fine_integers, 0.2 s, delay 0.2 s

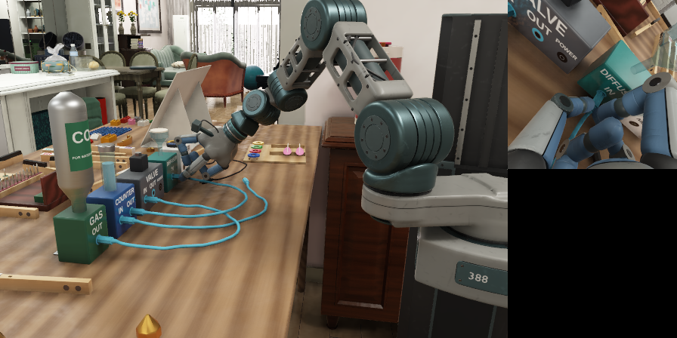R -76 -666 40, 14 -72 -68, -98 -19 0, 3, tips 0 -9 158, 21 0 125, 0 13 158, 24 0 98. Base. Camera 850 -119 380, -89 -35 -29, -37 93 0
-7642,-66556,4009,19133,-15845,8436,267,0,-914,15771,2097,0,12452,0,1254,15835,2353,0,9838,0,0,0

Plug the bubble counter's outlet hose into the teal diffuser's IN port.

-7581,-66578,3996,19146,-15836,8445,2378,0,-2222,15767,2121,0,12479,0,2271,15805,2370,0,9786,3,0,0
